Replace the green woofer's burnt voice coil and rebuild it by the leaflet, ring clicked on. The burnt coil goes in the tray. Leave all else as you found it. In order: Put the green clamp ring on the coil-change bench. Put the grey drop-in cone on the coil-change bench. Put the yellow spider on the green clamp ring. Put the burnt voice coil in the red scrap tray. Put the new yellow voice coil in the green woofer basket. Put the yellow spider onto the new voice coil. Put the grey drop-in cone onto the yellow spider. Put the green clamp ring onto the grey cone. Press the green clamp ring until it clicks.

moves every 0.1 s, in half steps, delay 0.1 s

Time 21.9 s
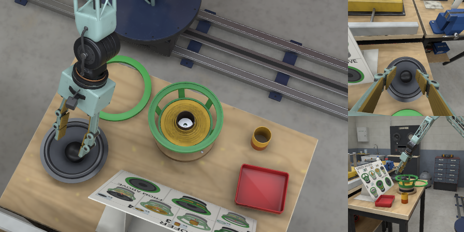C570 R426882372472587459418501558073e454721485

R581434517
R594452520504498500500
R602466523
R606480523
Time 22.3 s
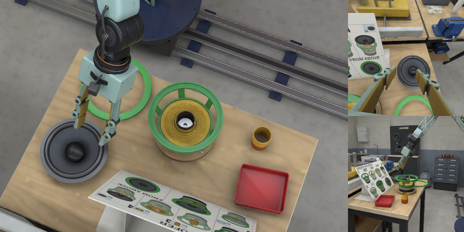C570 R445870376472587459418500557073e464713493

R610492525
R610498523
R608500525502498498500
R608502525
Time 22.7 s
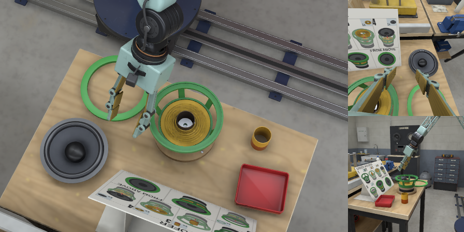C570 R465869380472587459418500557073e474712496

R608502525504498498500
R610506523
R608512523
R596530522502498498500
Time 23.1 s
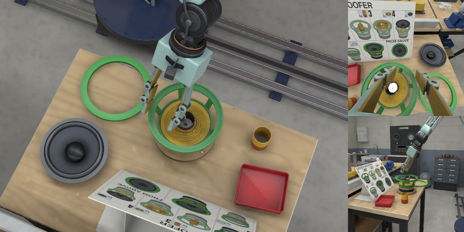C570 R488870385472588460417499556073e486711498

R577554517
R549570511502498496500
R522568505
R504552504
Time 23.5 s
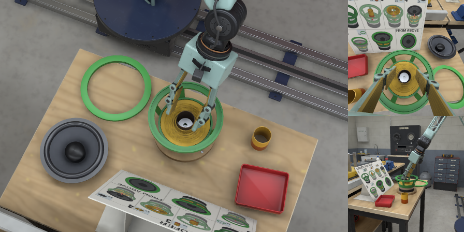C570 R503881388473588461417499556073e497717495

R500544500
R498532500
R500516500
hold
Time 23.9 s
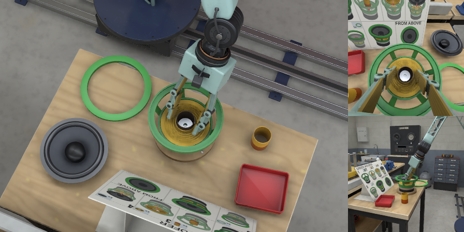C570 R503889389474588461417500556073e499722491

hold
hold
R500500500500500500460
R500500500500500500460
R500500500500500500460
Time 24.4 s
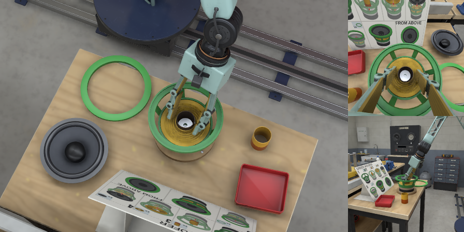C570 R503889389474588461417500555073e499722490

R500500500500500500460
R500500500500500500460
R500500500500500500490
R500488500500500500490
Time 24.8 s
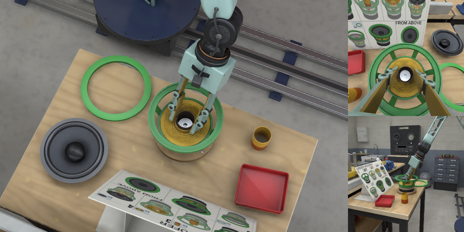C570 R503889389474588461417500555058e499722490

R500466500500500500490
R500444500
R498434502
R481432511502504500500
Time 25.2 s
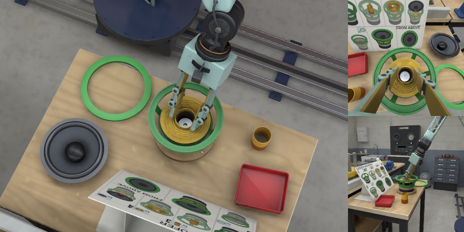C570 R503881389475588460417501555058e498718494

R454434531502508502500
R429448545500510500500
R412470556500510500500
R406492558502508502500
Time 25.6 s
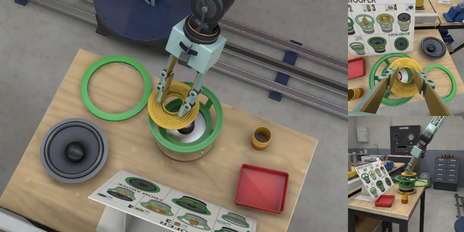C570 R489868397473588461420502560058e488706506

R406500560504508502500
R406504560504510502500
R406510560502510502500
R410524558502512504500
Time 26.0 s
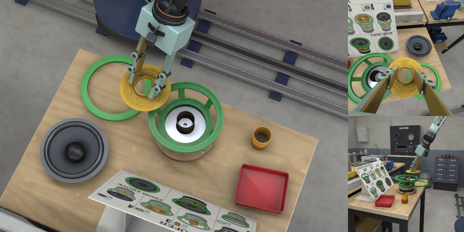C570 R470869410471588463423502564058e478700512

R416542556502512504500
R427564547502512502500
R440584538502512502500
R456598527502510502500
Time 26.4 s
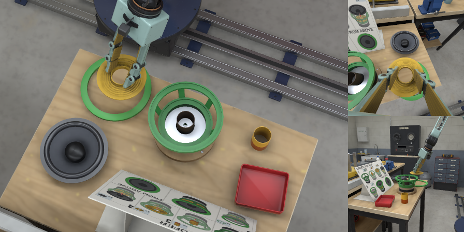C570 R454881421468589466428501570058e472703506

R471606518502510502500
R483600513500510502500
R493590509500508502500
R498570504
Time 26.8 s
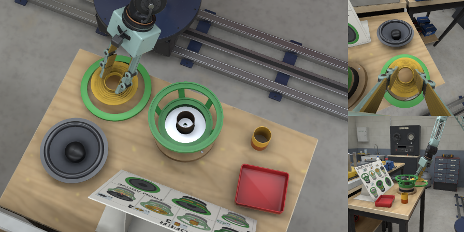C570 R449900423465588469433500574058e472713494

R502548500
R502526500
hold
hold
